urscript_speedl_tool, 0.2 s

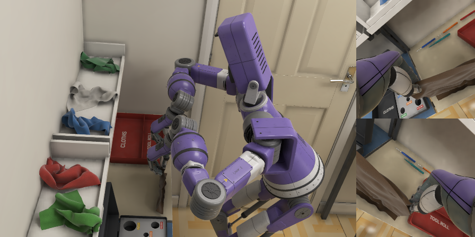R 40 1119 1337, 19 98 1, -98 19 -2, 0, tips 14 38 126, 23 49 125, 4 51 126, -13 47 121. L 35 1068 1136, 18 98 1, 98 -18 3, 0, tips 14 -39 125, 19 -51 126, 3 -47 125, -12 -47 121. Base. Camera 1305, 6 59 80, 100 -9 0

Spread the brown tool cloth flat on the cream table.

speedl(in_tool([-0.004, 0.082, 0.058, -0.09, 0.03, 0.00]), a=5) # right
rq_move(255) # right
set_thumb([0.000, 0.000, 0.000]) # right
set_index([0.000, 0.000, 0.000]) # right
set_middle([0.000, 0.000, 0.000]) # right
set_ring([0.000, 0.000, 0.000]) # right
speedl(in_tool([0.001, -0.103, 0.073, 0.04, 0.00, 0.00]), a=5) # left
rq_move(254) # left
set_thumb([0.000, 0.000, 0.000]) # left
set_index([0.000, 0.000, 0.000]) # left
set_middle([0.000, 0.000, 0.000]) # left
set_ring([0.000, 0.000, 0.000]) # left
set_base([0.000, 0.000, 0.00])
